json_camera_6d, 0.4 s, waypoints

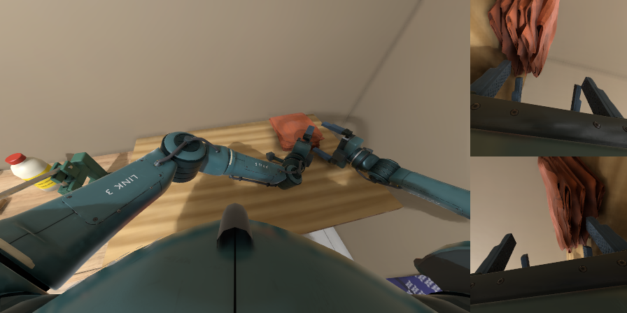R 328 -69 599, -55 -55 64, 7 73 68, 109. L 262 -55 591, 52 -56 65, 7 -73 -68, 110. Base. Head 0 49. Camera 1277, 0 -66 -75
{"right": {"position": [0.328, -0.069, 0.599], "rotation": [0.836, -0.413, 0.361, 0.066, 0.729, 0.681], "gripper": 0.109}, "left": {"position": [0.262, -0.055, 0.591], "rotation": [-0.851, -0.404, 0.336, 0.074, -0.726, -0.684], "gripper": 0.110}, "base": [0.000, 0.000, 0.000], "head": [-0.001, 0.851]}

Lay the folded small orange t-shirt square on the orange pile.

{"right": {"position": [0.328, -0.072, 0.601], "rotation": [0.836, -0.413, 0.361, 0.066, 0.729, 0.681], "gripper": 0.109}, "left": {"position": [0.261, -0.057, 0.594], "rotation": [-0.851, -0.404, 0.336, 0.074, -0.725, -0.685], "gripper": 0.110}, "base": [0.000, 0.000, 0.000], "head": [-0.001, 0.851]}
